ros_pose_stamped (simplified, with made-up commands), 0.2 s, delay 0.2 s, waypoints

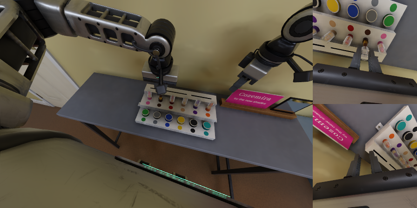R 466 -176 160, 10 7 -99, -87 50 -6, 24. L 391 94 128, 18 1 -98, -7 100 0, 19. Base. Head 18 55. Camera 108 22 443, 54 18 -82, 31 -95 0
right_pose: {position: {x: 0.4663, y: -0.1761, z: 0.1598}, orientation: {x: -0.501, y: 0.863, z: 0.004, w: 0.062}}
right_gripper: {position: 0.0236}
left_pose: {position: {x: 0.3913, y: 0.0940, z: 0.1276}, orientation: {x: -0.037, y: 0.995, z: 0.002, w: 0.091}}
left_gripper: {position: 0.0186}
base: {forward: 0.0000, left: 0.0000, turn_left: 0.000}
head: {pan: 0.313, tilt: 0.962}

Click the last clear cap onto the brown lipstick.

right_pose: {position: {x: 0.4848, y: -0.2331, z: 0.1598}, orientation: {x: -0.629, y: 0.777, z: 0.001, w: 0.033}}
left_pose: {position: {x: 0.3914, y: 0.0944, z: 0.1271}, orientation: {x: -0.036, y: 0.995, z: 0.004, w: 0.088}}
left_gripper: {position: 0.0088}
base: {forward: 0.0000, left: 0.0001, turn_left: 0.000}
head: {pan: 0.310, tilt: 0.959}
